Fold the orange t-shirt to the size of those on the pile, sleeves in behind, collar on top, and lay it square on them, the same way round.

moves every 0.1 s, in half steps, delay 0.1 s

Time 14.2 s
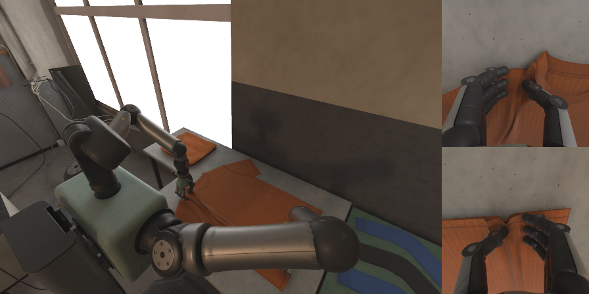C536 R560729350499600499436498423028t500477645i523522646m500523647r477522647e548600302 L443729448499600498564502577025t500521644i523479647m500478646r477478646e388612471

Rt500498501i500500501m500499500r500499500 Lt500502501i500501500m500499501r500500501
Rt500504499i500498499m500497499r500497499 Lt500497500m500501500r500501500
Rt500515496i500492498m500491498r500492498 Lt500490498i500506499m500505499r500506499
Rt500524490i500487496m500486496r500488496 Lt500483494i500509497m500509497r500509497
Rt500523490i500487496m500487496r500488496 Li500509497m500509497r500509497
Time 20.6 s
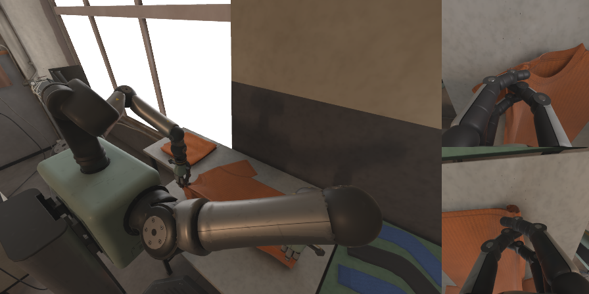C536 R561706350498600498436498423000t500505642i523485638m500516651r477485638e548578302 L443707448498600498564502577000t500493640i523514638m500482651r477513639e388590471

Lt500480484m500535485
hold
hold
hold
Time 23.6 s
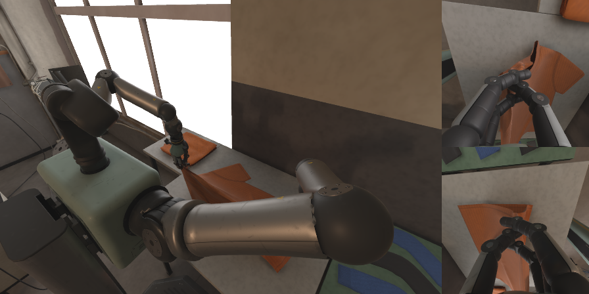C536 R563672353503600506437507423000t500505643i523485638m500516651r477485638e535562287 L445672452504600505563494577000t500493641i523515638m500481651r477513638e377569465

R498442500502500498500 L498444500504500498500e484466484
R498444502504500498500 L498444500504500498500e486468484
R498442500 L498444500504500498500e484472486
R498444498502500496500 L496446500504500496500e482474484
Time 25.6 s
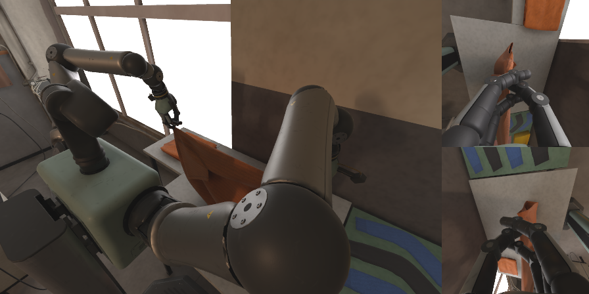C536 R563611352515597521438526425000t500505643i523485638m500515651r477485638e511546272 L444612451515597521562474575000t500493641i523515638m500481652r477513638e358540441

R494454494504500498500 L494454496504500496500e488476468
R494458496504500498500 L494458496e492484476
R494462498502500496500 L494464498504500498500
R496468498502500498500 L494470498
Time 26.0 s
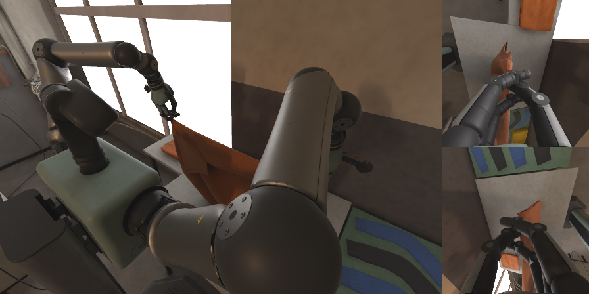C536 R563602352517596523439529426000t500504643i523485638m500515651r477485638e507544272 L444602450517596523561471574000t500492641i523515638m500481652r477513638e356536435

R496474496502500498500 L494474498502500498500
R496480496 L496480498
R496484498 L496484498
R496490498502500500500 L496490498502500500500
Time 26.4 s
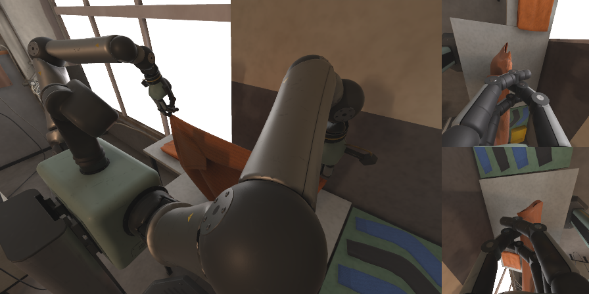C536 R562597351518595524439530426000t500504643i523485638m500515651r477485638e505542272 L444597450518595524561470573000t500493641i523515638m500481652r477513638e355535433

hold
hold
hold
hold
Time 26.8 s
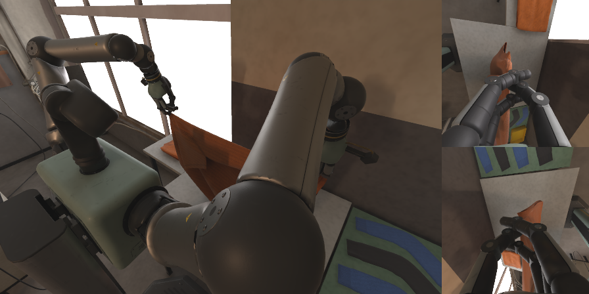C536 R562597351518595525439531427000t500505643i523485638m500515651r477485638e505543272 L444597450518595525561469573000t500493641i523515638m500481652r477513638e356535433

hold
hold
hold
hold
hold
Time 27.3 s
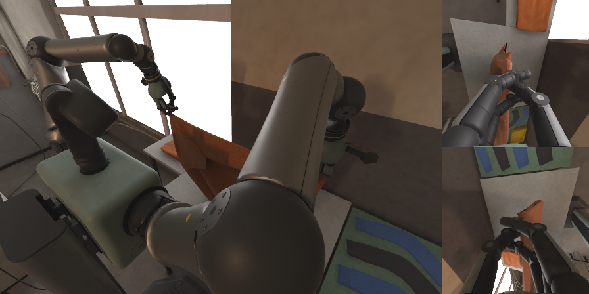C536 R562597351518595525439531427000t500504643i523485638m500515651r477485638e505543272 L444597450518595525561469573000t500492641i523515638m500481652r477513638e356535433

hold
hold
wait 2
R498494500 L498496500
R500492502 L498492504500500498500
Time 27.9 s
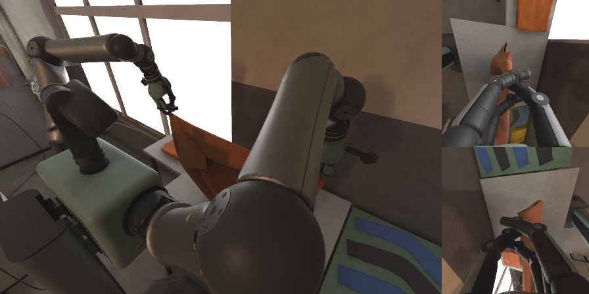C536 R562597351518595525439531427000t500505643i523485638m500515651r477485638e505542272 L444597450518595525561469573000t500493641i523515638m500481652r477513638e356535432

R504488504 L500490506
R506486506502500498500 L502488508502500498500
R506484508 L502486510
R506484506502500498500 L502484510
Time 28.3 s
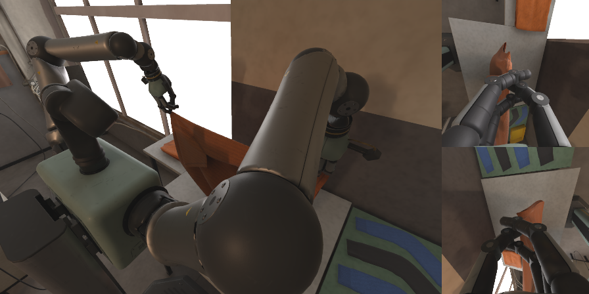C536 R564595353519595526440532427000t500504643i523485638m500515651r477485638e505541274 L445595452519595526560468573000t500492641i523515638m500481652r477513638e356534432

R506484506 L502484510502500498500
R504486506502500498500 L500486508
R504484506 L500486508
R504484506 L502486510502500500500
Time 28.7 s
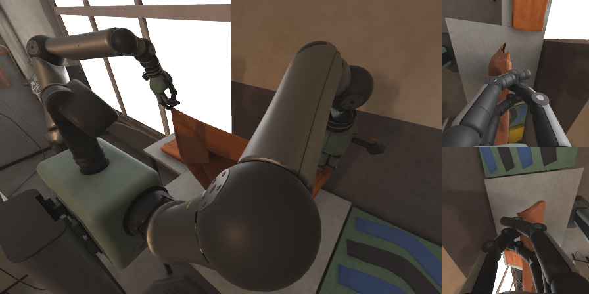C536 R566592354520594527440533427000t500504643i523485638m500515651r477485638e505540276 L446592454520594526560467573000t500493641i523515638m500481652r477513638e357534431

R504488504502500498500 L502488508
R502492502 L500492504502500498500
R500494500
hold
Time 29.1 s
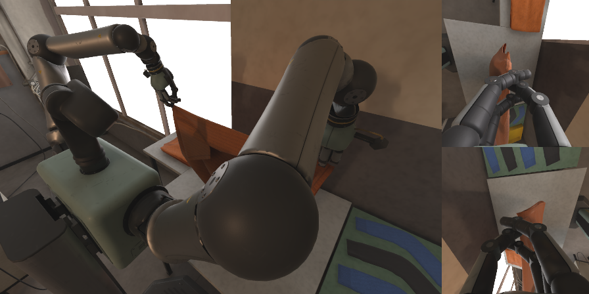C536 R567590355520594528440534428000t500505643i523485638m500515651r477485638e505539277 L447590456520594527560466572000t500493641i523515638m500481652r477513638e358533431

L496498500
hold
hold
hold
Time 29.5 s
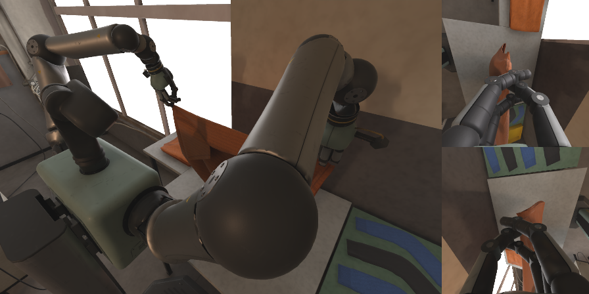C536 R567590355520594528440534428000t500504643i523485638m500515651r477485638e505539277 L447590456521594528560466572000t500492641i523515638m500481652r477513638e358533431

hold
hold
hold
hold
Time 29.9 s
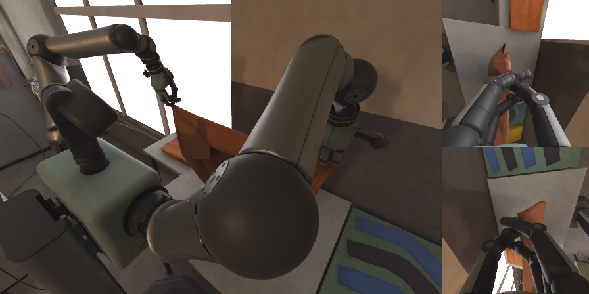C536 R567590355520594528440534428000t500505643i523485638m500515651r477485638e505539277 L447590456521594528560466572000t500493641i523515638m500481652r477513638e358533431

hold
hold
hold
hold
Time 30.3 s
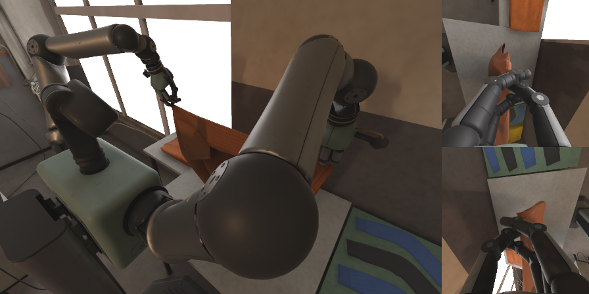C536 R567590355520594528440534428000t500504643i523485638m500515651r477485638e505539277 L447590456521594528560466572000t500492641i523515638m500481652r477513638e358533431

hold
hold
hold
hold
hold
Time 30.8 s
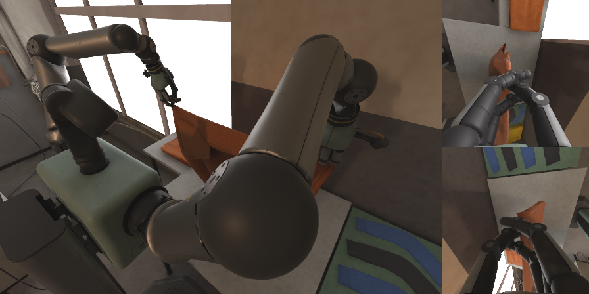C536 R567590355520594528440534428000t500504643i523485638m500515651r477485638e505539277 L447590456521594528560466572000t500493641i523515638m500481652r477513638e358533431

hold
hold
hold
hold
hold
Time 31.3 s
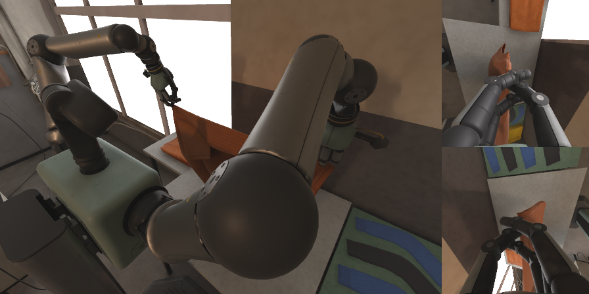C536 R567590355520594528440534428000t500504643i523485638m500515651r477485638e505539277 L447590456521594528560466572000t500493641i523515638m500481652r477513638e358533431

R500500502 L500500502
R502502506 L502504506
R506506510 L506506510
R508508512 L508508514
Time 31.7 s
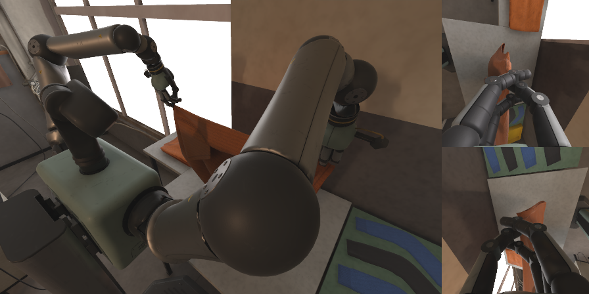C536 R568591357520594528440534428000t500504643i523485638m500515651r477485638e506539278 L448591457521594528560466572000t500492641i523515638m500481652r477513638e359534432

R510510514 L510510516502500500500
R512512518502500498500 L510512518502500498500
R514512520 L514516520
R516516522502500498500 L516518522502500498500e516504510
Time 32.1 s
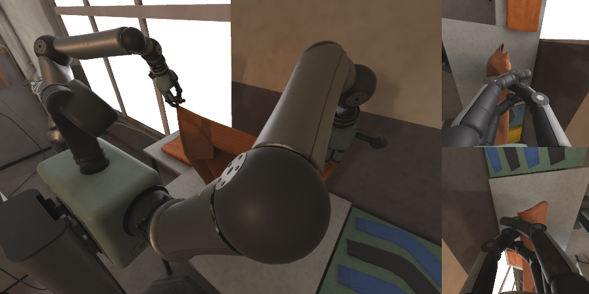C536 R572594361521594528440535428000t500505643i523485638m500515651r477485638e509540280 L451594461521594528560465572000t500493641i523515638m500481652r477513638e362535434

R520520526e534512516 L520520526e520502510
R522522528502500498500e544520518 L522522528502500498500e522506514
R524524530 L522526530
R522526528502500498500 L522526528502500498500
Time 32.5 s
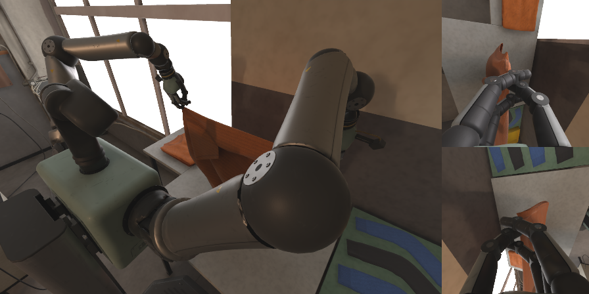C536 R577599367521593529441536428000t500504643i523485638m500515651r477485638e516543284 L456599467522593529559464572000t500492641i523515638m500481652r477513638e366536437

R520524528 L520526528
R518524526502500498500 L518526526502500498500
R518526526502500498500 L518528528
R520526528 L520528528
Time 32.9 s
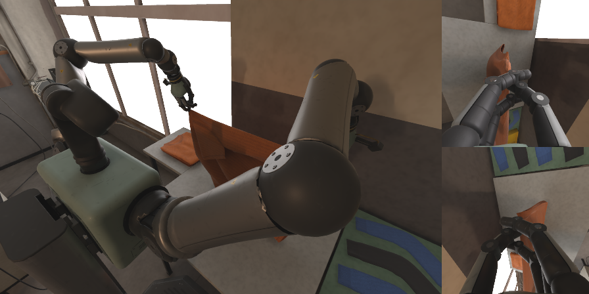C536 R582605373522593530441537428000t500504643i523485638m500515651r477485638e521545289 L462605474522593530559462571000t500493641i523515638m500481652r477513638e371539441

R520528528 L520528526
R520528526502502498500 L520528526502500498500
R520528526 L520530526
R518528524 L518530526502500498500
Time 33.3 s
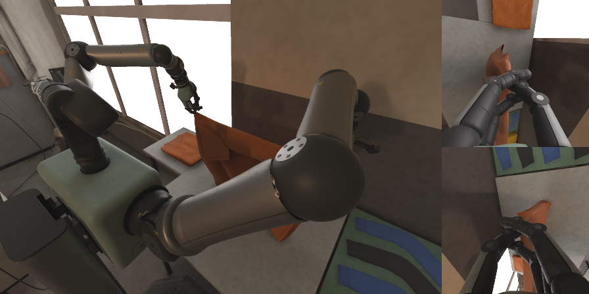C536 R587612379523592531440538429000t500505643i523485638m500515651r477485638e525546294 L467612480523592531559462571000t500493641i523515638m500481652r477513638e376542444

R518528526 L518530526
R518530526 L518530526e526514510
R520530526502500498500 L520530526e528514510
R520530524 L518530526502500498500e526516514
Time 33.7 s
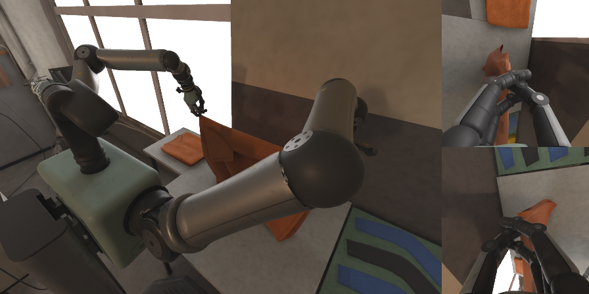C536 R592619385523592531441539429000t500504643i523485638m500515651r477485638e529549300 L472619486523592531559461571000t500492641i523515638m500481652r477513638e381545447

R518530524 L518532524e526518514
R516530526 L518532524
R516532524502500498500 L518532524
R518532524 L518532524502500498500
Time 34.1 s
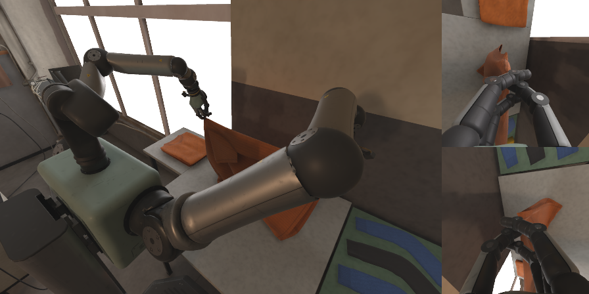C536 R597627391524592532441540430000t500504643i523485638m500515651r477485638e533551306 L477627492523592532559461571000t500493641i523515638m500481652r477513638e387549450

R518534524 L518534524e526532522
R518532524 L516534524e524540526
R516534524502500498500 L516536524
R516534524 L516536524502500498500
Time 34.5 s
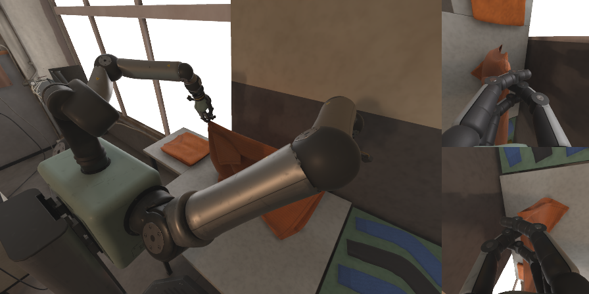C536 R602635397524592532441540430000t500505643i523485638m500515651r477485638e537555312 L481635497524592532559460570000t500493641i523515638m500481652r477513638e392555454

R516534522 L516534522
R516534520 L516536522
R516534520502500498500 L516536520
R514534522 L514536520
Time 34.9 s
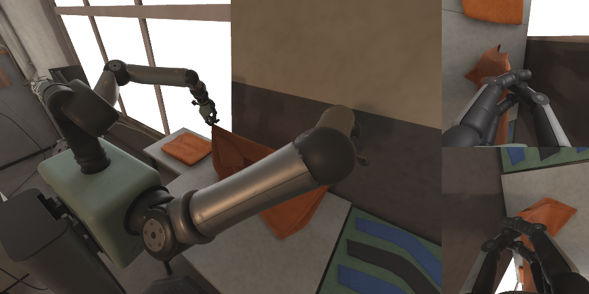C536 R606643402525591533441541430000t500504643i523485638m500515651r477485638e540559318 L485643502524591533559459570000t500492641i523515638m500481652r477513638e397561456

R512532518 L512532520502500498500
R510528516 L512530518e518538516
R510524514 L508526514e518538516
R508522514 L506524512
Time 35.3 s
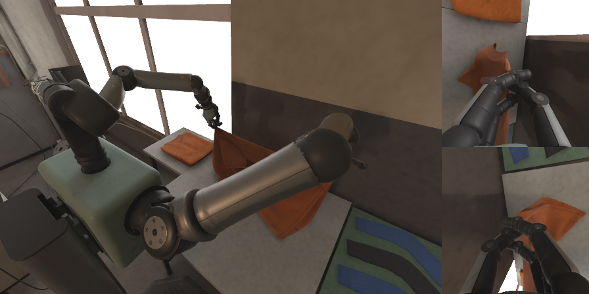C536 R609650406525591533441541430000t500504643i523485638m500515651r477485638e542563324 L489651506525591534558458570000t500493641i523515638m500481652r477513638e401567459

R506518510502500498500 L506520510
R504516506 L504516508
R502512504 L502512504
R500506504 L500508504502500498500
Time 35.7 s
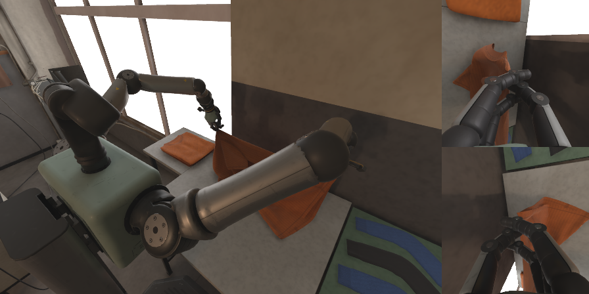C536 R611655408525591534442542431000t500504643i523485638m500515651r477485638e543566326 L490655508525591534558458570000t500493641i523515638m500481652r477513638e403570460

R498500502
L496500500
R496498498
hold
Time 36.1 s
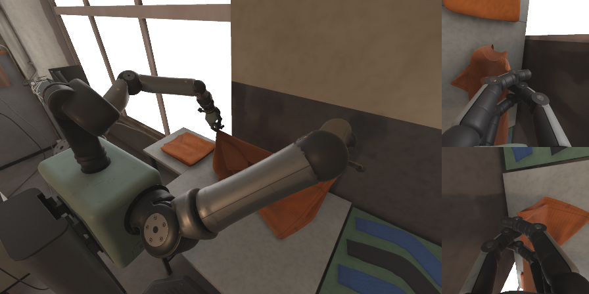C536 R611655408525591534442542431000t500504643i523485638m500515651r477485638e543566327 L491655509525590534558457569000t500492641i523515638m500481652r477513638e403571460

hold
hold
hold
hold
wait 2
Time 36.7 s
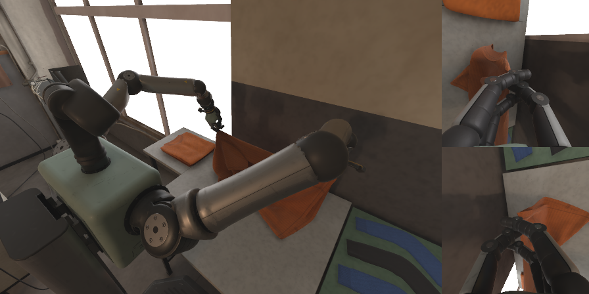C536 R611655408525591534442542431000t500505643i523485638m500515651r477485638e543566327 L491655509525590534558457569000t500493641i523515638m500481652r477513638e403571460

hold
R500502502 L498502502
R502506506 L500508506
R504512508 L504514508
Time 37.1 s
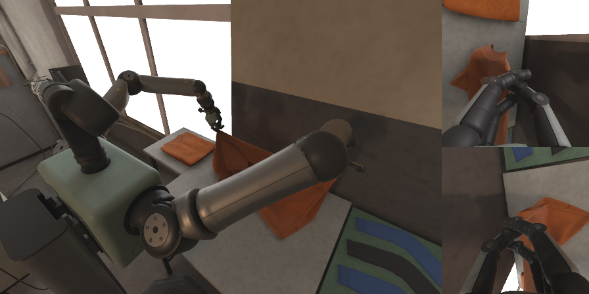C536 R612656409525591534442542431000t500504643i523485638m500515651r477485638e544567328 L491656509525590534558457569000t500492641i523515638m500481652r477513638e404572460

R506516508 L504518508
R502520506 L502520506
R498520502 L498520502
R492518494 L492520492
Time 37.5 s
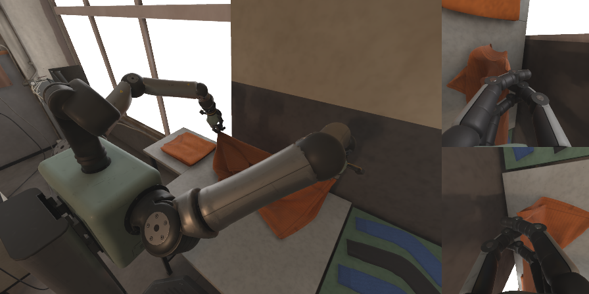C536 R613661410525591534442542430000t500504643i523485638m500515651r477485638e545569330 L492661511525590534558457569000t500493641i523515638m500481652r477513638e405574461

R484518484 L482520484
R474516476 L476518476
R470516468 L472516470
R468514466 L470516466
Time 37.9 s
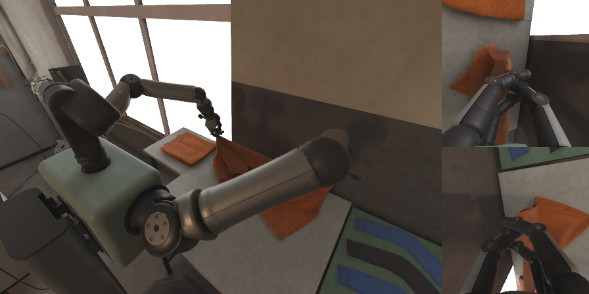C536 R609666406526591534442542431000t500504643i523485638m500515651r477485638e545569324 L488666506525590535558457569000t500493641i523515638m500481652r477513638e401575463

R468514466e506508464 L468516464
R470516468e506510466 L468518466498500500500
R472518468 L470518470
R474518472 L474520472
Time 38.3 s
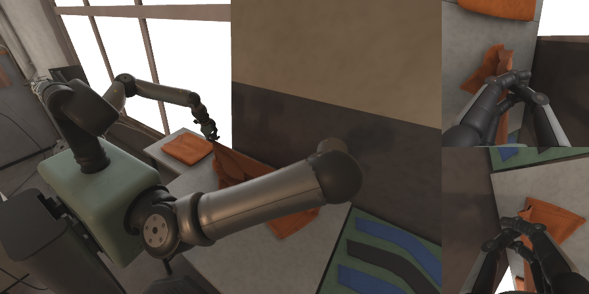C536 R603670399526590534442543431000t500504643i523485638m500515651r477485638e546570315 L483669499526591534558458570000t500492641i523515638m500481652r477513638e395575465

R474520474 L476522474e486522512
R476520476 L478522476e488524512
R474526474t500524480 L476526474
R478522478 L478524476
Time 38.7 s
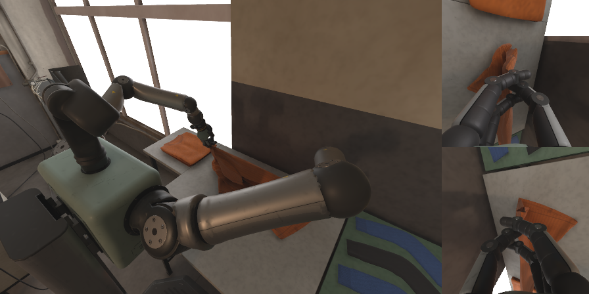C536 R598675393525591534442542431000t500505643i523485638m500514651r477485638e547572310 L478675493526591534558458570000t500493641i523515638m500481652r477513638e392578467

R480522474 L476526476
R478524476t500521482i500499500r500499500 L478524478
R476526478 L478526478
R478526478t500521483 L478526478
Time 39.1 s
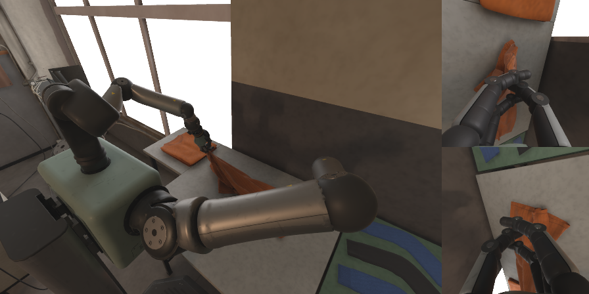C536 R594681388526591534442542431000t500506642i523485638m500515651r477485638e547574305 L474681488525591534558458570000t500493641i523515638m500481652r477513638e390581468

R478524478t500488503i500519508m500489495r500519508 L478526476
R478524478 L480526476
R480526478t500490503r500517507 L480528478
R480526478t500517488i500495496m500479489r500495496 L480528478
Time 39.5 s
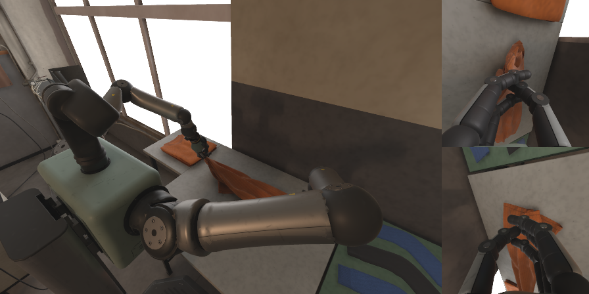C536 R590687383526591534442542431000t500497643i523501645m500510649r477501645e547577301 L470687483525591534558458570000t500493641i523515638m500481652r477513638e388584469

R478526478t500515491i500493496m500484492r500493496 L478528478
R478526478t500495501i500504502m500495498r500503502 L478526478
R478526478t500490503m500494498 L478526478
R478524478t500492503i500507504r500507504 L478528478
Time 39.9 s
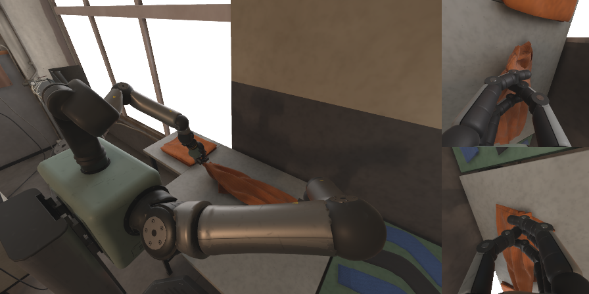C536 R586693379525591534442542431000t500498643i523501645m500511649r477501645e548581297 L466693478525591534558458570000t500493641i523515638m500481652r477513638e387587470

R480524478t500496501i500502501m500494498r500502501 L478528478e504512502
R478526478t500499500m500495498 L480526478
R478526476m500495498 L480526476
R478526476t500501500i500499500 L478526476e498530506
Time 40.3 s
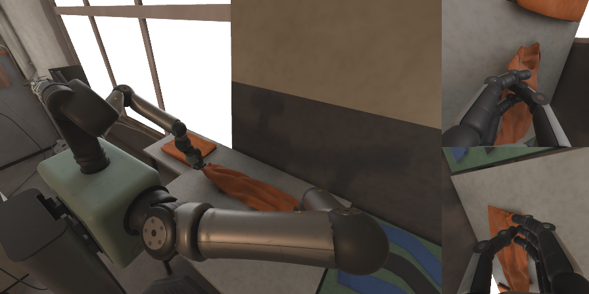C536 R582699374525591533442542431000t500495644i523503646m500509649r477503646e548584293 L462699473525591534558458570000t500493641i523515638m500481652r477513638e387590471

R478524478502498500500 L478526478e492538508
R478524478 L480526478e494532506
R478524480500500500500 L480526478e498526504
R480526478 L478526478
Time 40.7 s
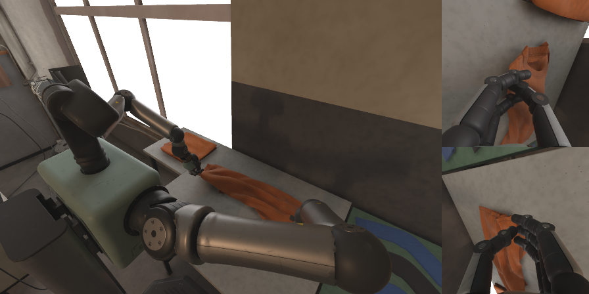C536 R578705369525591534442542431000t500495644i523502646m500509649r477503646e547588289 L458705468525591534558458570000t500493641i523515638m500481652r477513638e386596472

R480526478 L480526478
R478526476 L480528478
R478524476 L480526476
R480522480 L480524478e494532504
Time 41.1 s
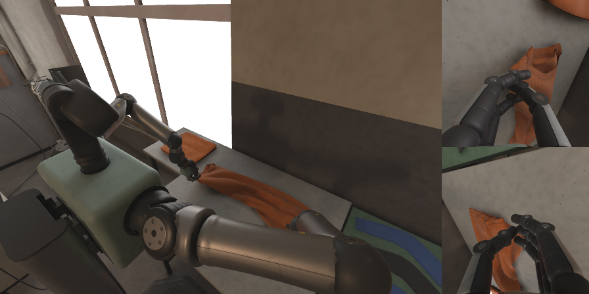C536 R574711364525591534442542430000t500495644i523502646m500509649r477503646e547592285 L454711464525591534558458570000t500493641i523515638m500481652r477513638e386601473

R482520482 L482522482e486540504
R484518484 L482520484
R486514486 L486516486
R488508488m500496498 L490512490
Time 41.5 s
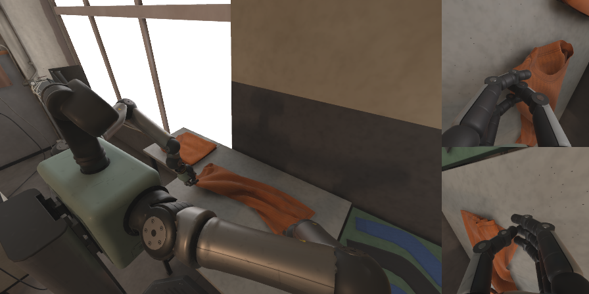C536 R571716361525591534442542430000t500495644i523502646m500509649r477503646e547595283 L451716460525591534558458569000t500492641i523515638m500481652r477513638e384607473

R492506492t500500499 L492508492
L494502496
hold
R496496498
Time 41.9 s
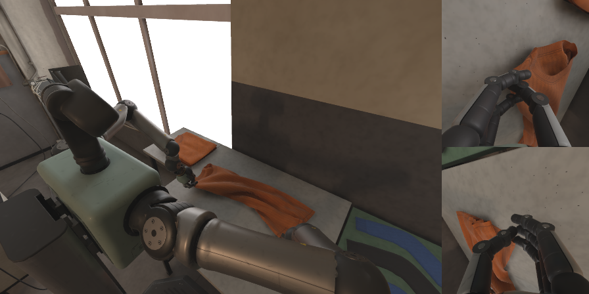C536 R570717360525591534442542430000t500495643i523502646m500508648r477503646e546596282 L450717459525591534558458569000t500493641i523515638m500481652r477513638e384608473

Rt500501500
hold
hold
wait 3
R500492500498500502500
